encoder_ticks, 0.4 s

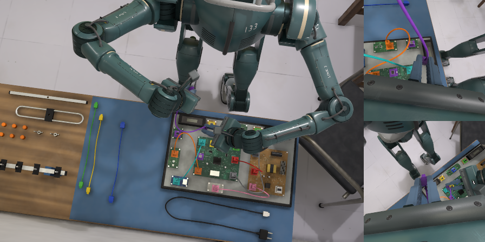R joints 122 37 -96 94 -30 99 90, 344 -100 356, -46 29 -84, 44 89 7, 13. L joints 79 32 -81 98 115 -64 128, 415 -23 151, -24 -66 -71, -94 35 0, 11. Torso joints 316. Base. Camera 666 -87 1420, -21 -2 -98, -14 99 1
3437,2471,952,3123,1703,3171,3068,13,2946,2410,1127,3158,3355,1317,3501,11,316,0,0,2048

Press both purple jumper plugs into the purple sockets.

3419,2530,921,3241,1506,3091,3000,0,2913,2453,1117,3089,3330,1415,3528,0,316,0,0,2048
